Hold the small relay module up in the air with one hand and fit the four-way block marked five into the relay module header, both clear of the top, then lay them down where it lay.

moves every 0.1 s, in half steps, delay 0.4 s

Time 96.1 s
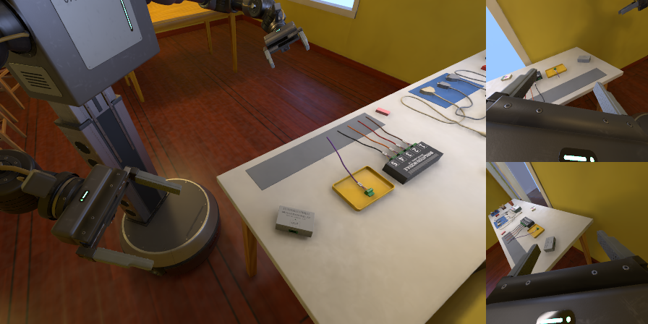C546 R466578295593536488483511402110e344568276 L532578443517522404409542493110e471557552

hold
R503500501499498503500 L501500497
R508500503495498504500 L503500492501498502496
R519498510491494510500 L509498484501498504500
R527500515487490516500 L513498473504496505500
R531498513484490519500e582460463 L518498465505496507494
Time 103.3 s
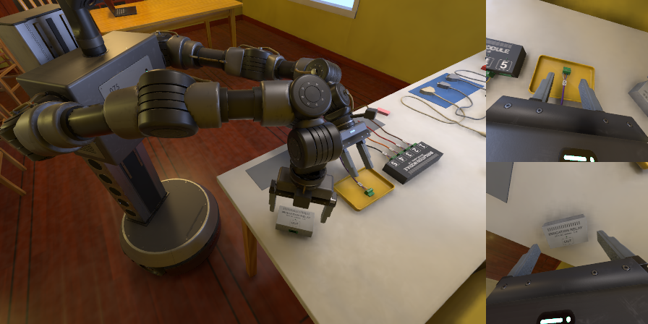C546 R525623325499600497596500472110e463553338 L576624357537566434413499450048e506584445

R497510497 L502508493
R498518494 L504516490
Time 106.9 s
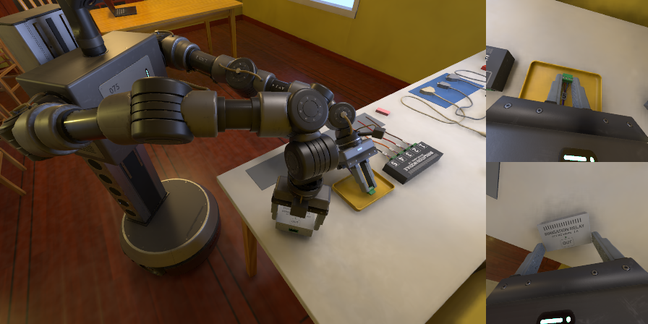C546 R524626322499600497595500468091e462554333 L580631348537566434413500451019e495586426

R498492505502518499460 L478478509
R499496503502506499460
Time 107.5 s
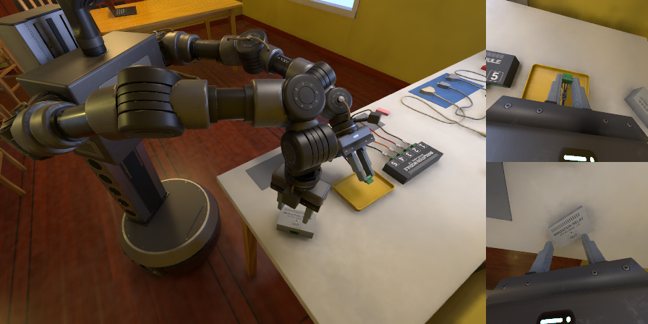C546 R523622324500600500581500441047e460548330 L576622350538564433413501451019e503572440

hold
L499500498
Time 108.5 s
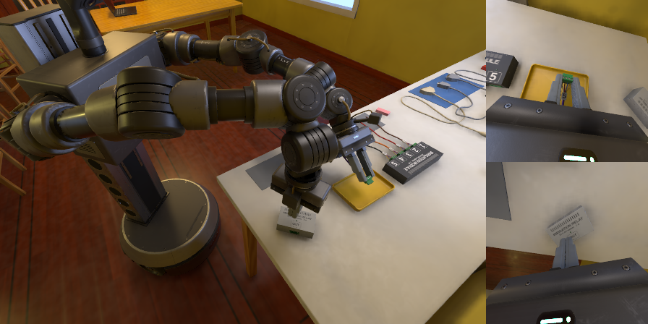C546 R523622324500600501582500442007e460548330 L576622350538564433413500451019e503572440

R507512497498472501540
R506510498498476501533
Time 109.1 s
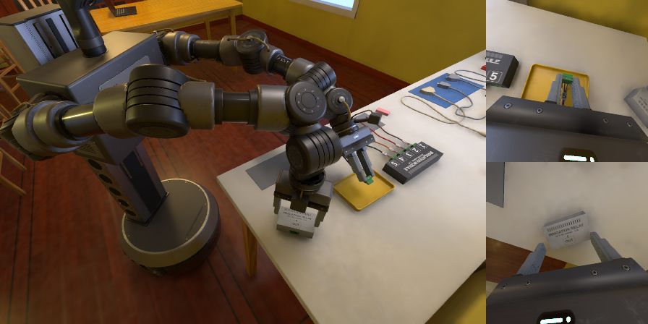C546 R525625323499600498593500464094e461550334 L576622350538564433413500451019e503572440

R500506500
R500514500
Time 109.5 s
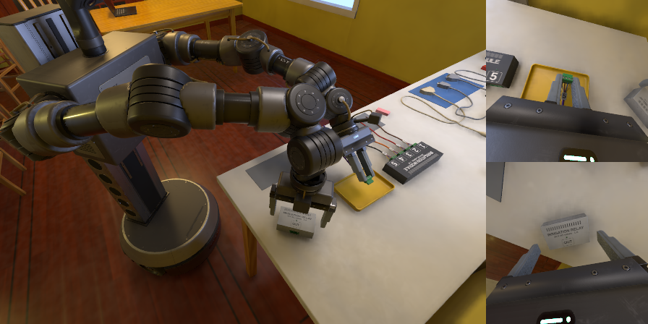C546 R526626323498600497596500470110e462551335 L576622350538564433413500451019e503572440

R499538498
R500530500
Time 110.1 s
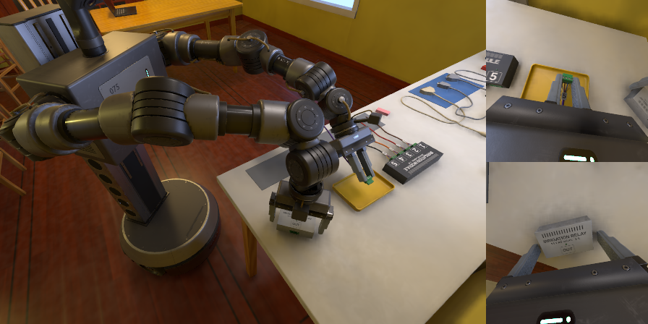C546 R526634323498600497595501470110e462554333 L576623350538564433413500451019e503572440

R500500500
R498500501500498500460
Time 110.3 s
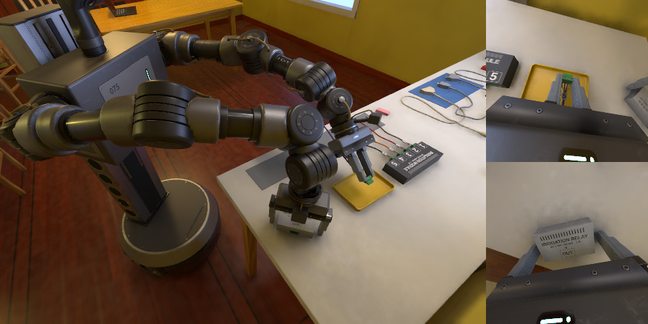C546 R526635323498600497595500470110e463555333 L576622350538564433413500451019e503572440

R498498501500498500460
R500498500500500500460
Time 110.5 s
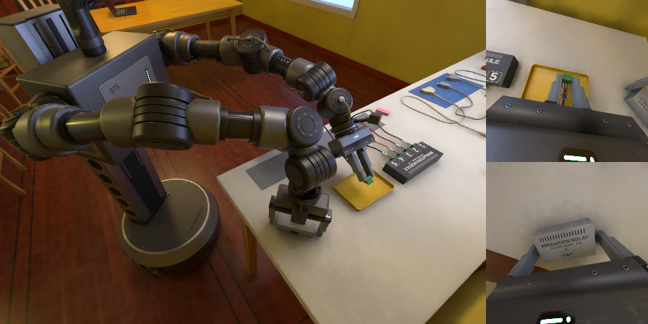C546 R526636323499600497595500470110e463556332 L576622350538564433413500451019e503572440

R500500500500500500460
R500500500500500500460
R500500500500500500490
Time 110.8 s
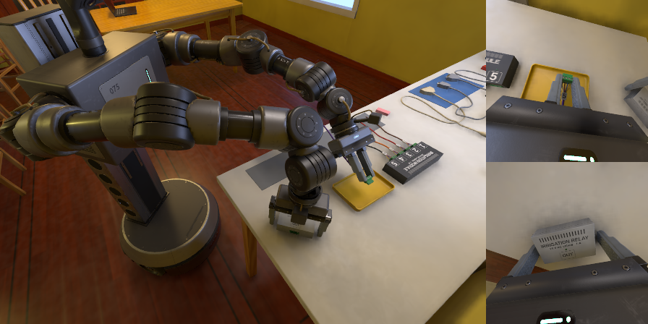C546 R526636323498600497596500471110e463556332 L576622350538564433413500451019e503572440

R500500500500500500490
R500500500500500500490
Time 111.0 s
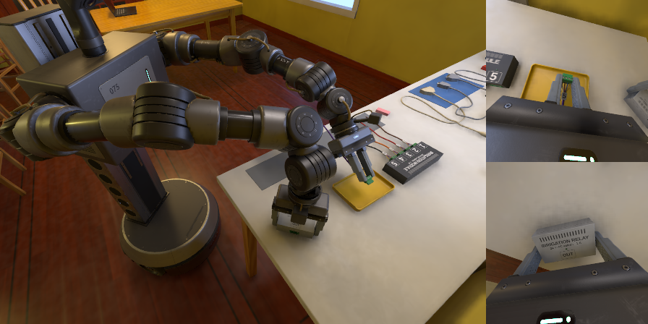C546 R526636323499600497596500471090e463556332 L576622350538564433413500451019e503572440

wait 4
R500490500 L500496500
R500474500 L498494501
R498448501499504498500 L496488500
R497432503502510499500 L490486502
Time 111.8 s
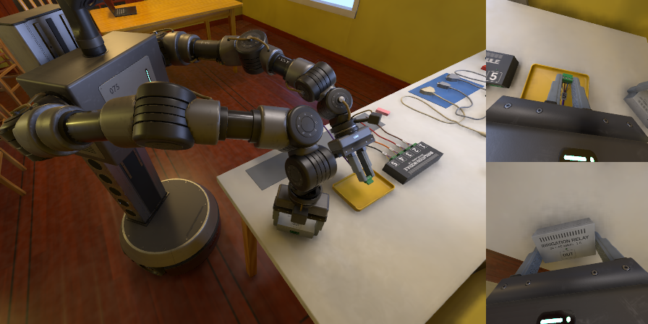C546 R526636323499600497596500471090e463556332 L576622350538564433413500451019e503572440

R495444504504522499500 L481486501499500498500
R496468506504532499500 L472492500497500497500
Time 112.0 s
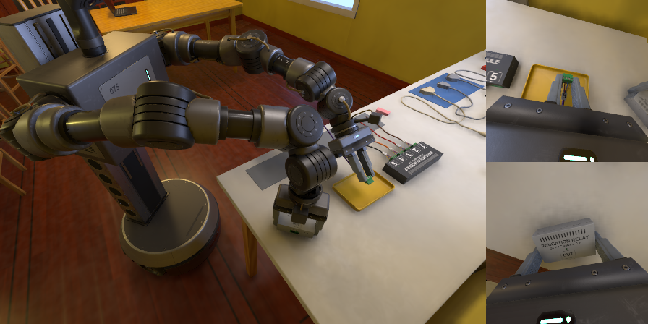C546 R526635323498600497596501471090e463556332 L576622350538564433413500451019e503572440

R496482506504538500500 L466494501
R497484508504538500500 L459492499497500497500
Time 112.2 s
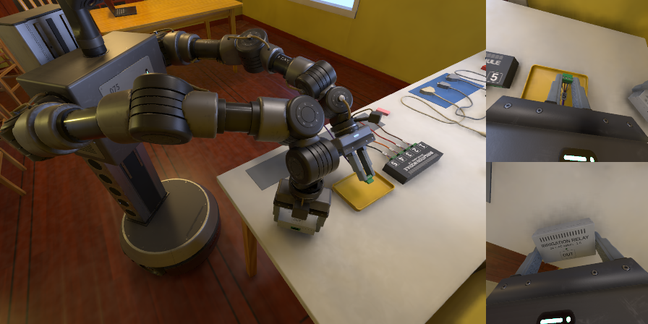C546 R526629323499600497595500469090e462553333 L576621350538564433413500451019e503571440

R495484509504538499500 L451488502497498497500
R494484507504538499500 L447488502497498497500
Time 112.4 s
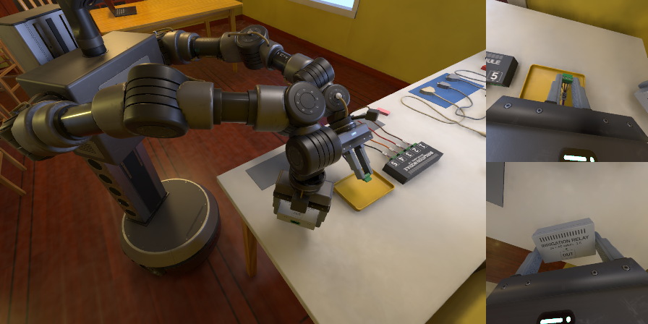C546 R525624323499600498592500460090e461550334 L573620350539564433413501451019e504569442

R493484505504538499500e492490486 L446486500497500497500
R496486506504538499500e486482480 L448488499496500495500
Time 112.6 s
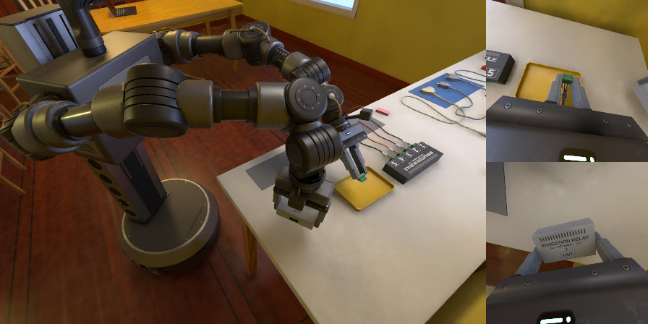C546 R525622324499600500585501448090e461549334 L570619350539562432413501450019e506568447

R496486506504538499500 L449488501496500495500
R494484507503538497500 L444488501496500495500
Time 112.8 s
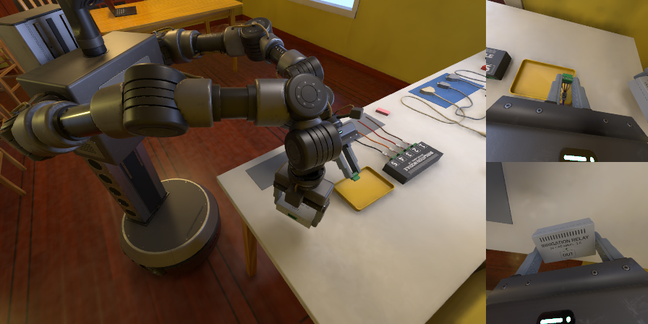C546 R524621325500600501577501437090e461549333 L564618350541561432414501449019e507566451

R493484505503538497500e479480469 L447488502497498497500
R491484504503538497500 L446490500497498497500
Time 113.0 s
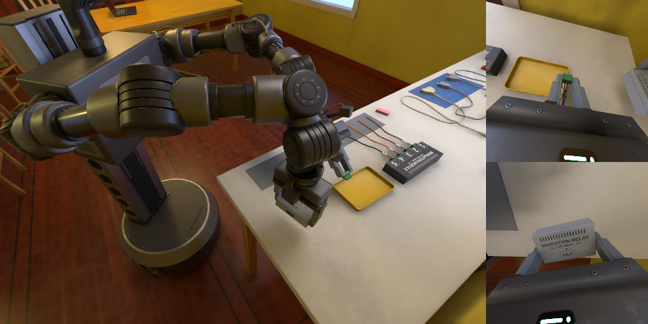C546 R524619325501600503568501427090e460548332 L559617350542559431414502449019e507564454

R491484504505538496500 L448488499497500497500
R493486505503538497500e481486473 L448488499496500495500
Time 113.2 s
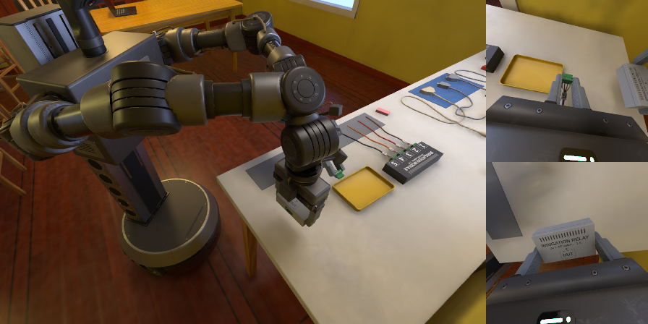C546 R523618326502600504557502418090e459546330 L554615350543558431414503449019e508563457

R493486505503538497500e483484479 L448488499496498495500
R493484505503538497500e481482480 L446490500497498497500
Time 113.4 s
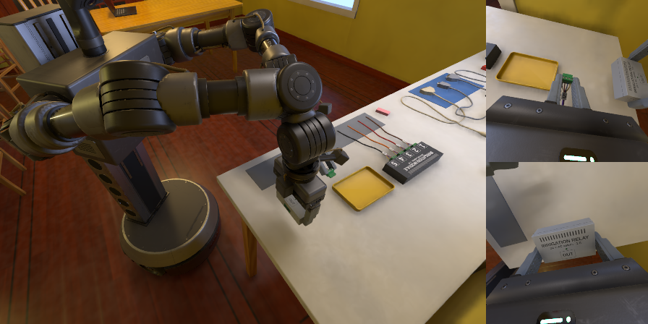C546 R523616326504600504545502411090e457544327 L548614350544556430414503448019e508562459

R491482504503538497500e480482478 L445488502497500497500
R490484502500536496500e483486479 L446488500496500495500
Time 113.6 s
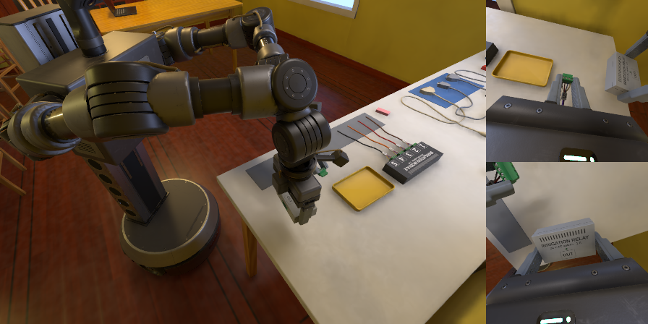C546 R522615327506600505532503405090e455543324 L543613350545554429415504448019e508561460

R489484504500538496500e483488479 L449488501496498495500
R489486504500538496500e481482484 L448490499496498495500
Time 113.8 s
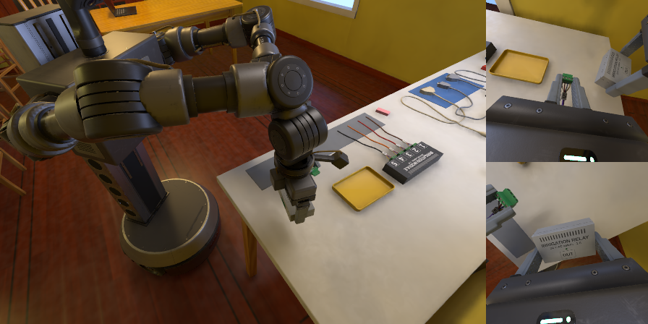C546 R521614327508600505519503402090e453541322 L537612350547553429415505447019e508560461

R489486504500538496500e481482486 L446488500
R488484503500538496500 L446488500497500497500
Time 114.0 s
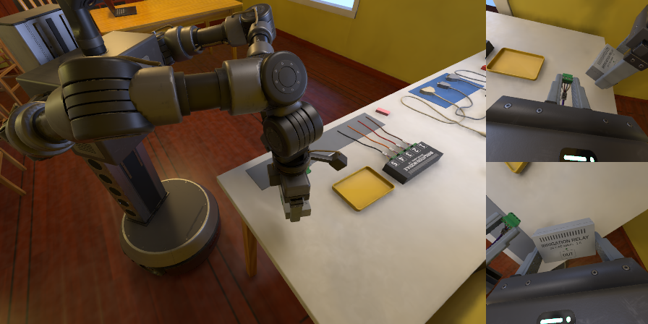C546 R520612328510599505505504400090e451539319 L531611350547551428415505447019e508559461

R488484503500538496500 L446486500496500495500
R489486504500538496500e485482495 L447490502496498495500
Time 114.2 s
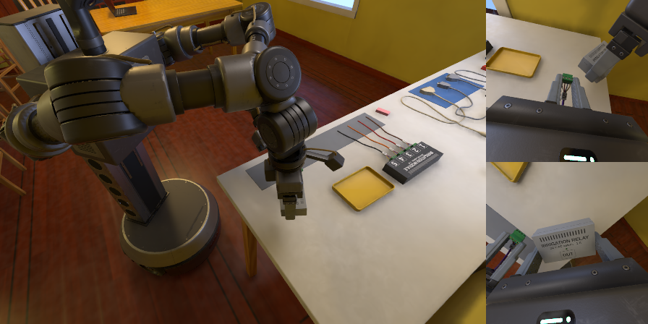C546 R519611328512599503491504400090e450538317 L526609350549549428416506447019e507558460

R489486504500538496500e485478500 L447490502496498495500e484474470
R487484505500538496500e489482500 L446488500
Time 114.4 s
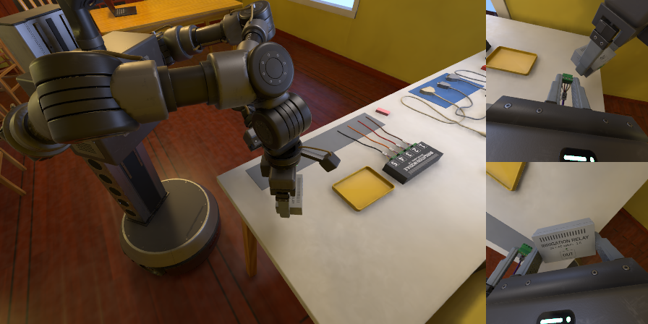C546 R518609328514599501478504403090e448536316 L520608350550548427416506446019e507556459

R484484504499538496500e488480503 L448486499499498496500
R484484504499538496500e490478508 L452488498498498494500
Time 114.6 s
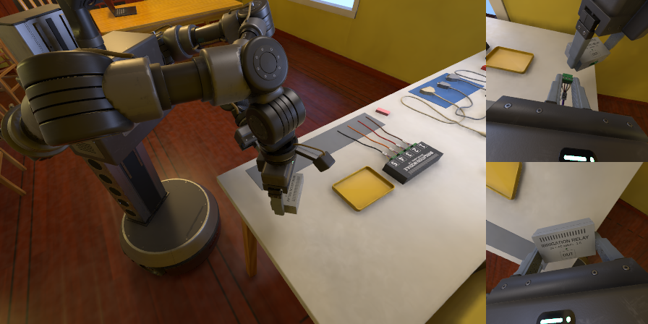C546 R517608329516599500465505407090e446535314 L515607350551545427416507446019e506555457

R485484506499538496500e493482509 L461488494
R485486506499538496500e494482511 L473488487497500497500
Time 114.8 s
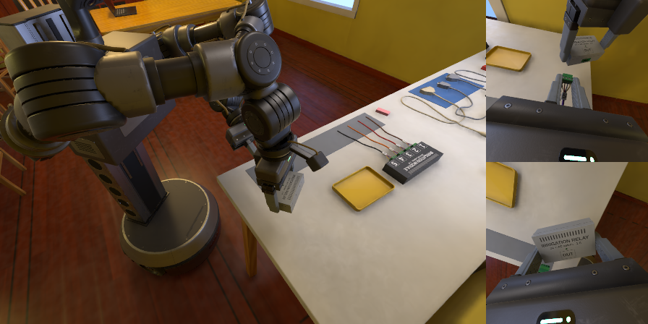C546 R516606329517598497452506412090e445533314 L509606350552544426416507446019e504553454

R487486505499536496500e493478516 L490490480
R489488504499530498500e495482515 L504492477
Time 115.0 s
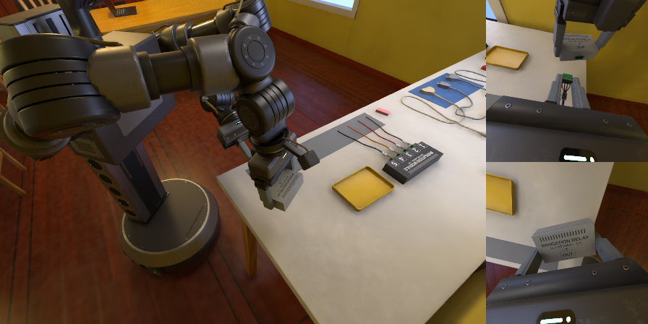C546 R514605329518598494441506420090e443531314 L504605350553543426417508445019e502549450

R491490504499522498500 L515492477
R494494502497514499500 L515494479
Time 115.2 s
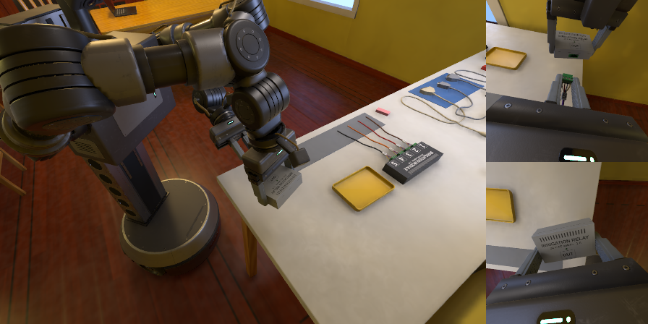C546 R512603330518598491430507429090e442529314 L500603349553541426417509445019e500547446

R496496501500508500500 L513494480
R498498501 L512492480
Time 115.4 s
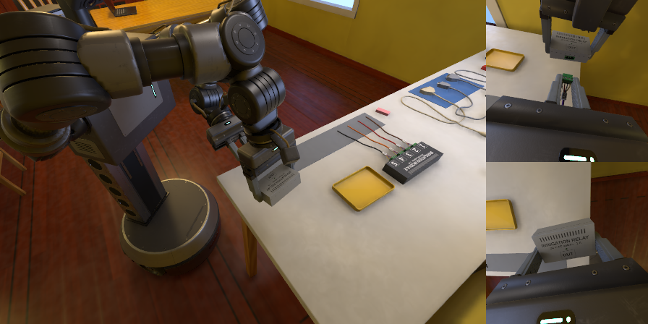C546 R511602330519598489422508438090e441527316 L500603347554540426417509445019e499546444

R500500500500500500500 L509494484
R500500500 L506496489
